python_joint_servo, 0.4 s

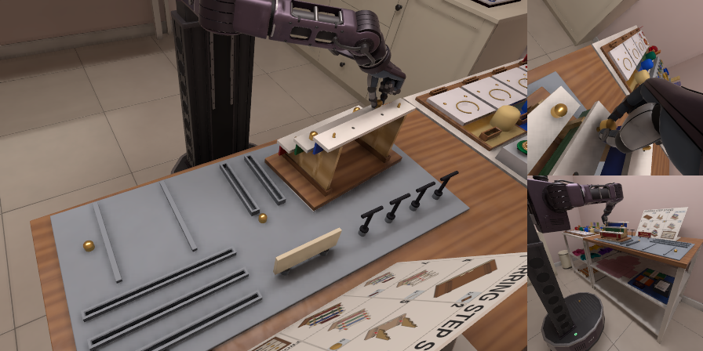R joints 98 13 -99 75 116 -48 -46, 543 112 951, 20 4 -98, -10 99 2, 4, tips 15 28 104, 14 52 106, 6 38 53, -9 36 47, -18 35 43. Torso joints 600. Base. Camera 985 -501 1399, -57 40 -72, 51 86 8
arm.servo_j([1.703, 0.224, -1.736, 1.301, 2.031, -0.833, -0.809])
arm.gripper.move(0.004)
arm.move_thumb(0.015, 0.028, 0.104)
arm.move_index(0.014, 0.052, 0.106)
arm.move_middle(0.006, 0.038, 0.053)
arm.move_ring(-0.009, 0.036, 0.047)
arm.move_little(-0.018, 0.035, 0.043)
torso.move(0.600)
base.move(0.000, 0.000, 0.000)

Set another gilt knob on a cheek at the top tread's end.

arm.servo_j([1.678, 0.221, -1.741, 1.298, 2.014, -0.817, -0.812])
arm.gripper.move(0.000)
arm.move_thumb(0.015, 0.043, 0.099)
arm.move_index(0.016, 0.036, 0.101)
arm.move_middle(0.006, 0.037, 0.053)
arm.move_ring(-0.009, 0.035, 0.047)
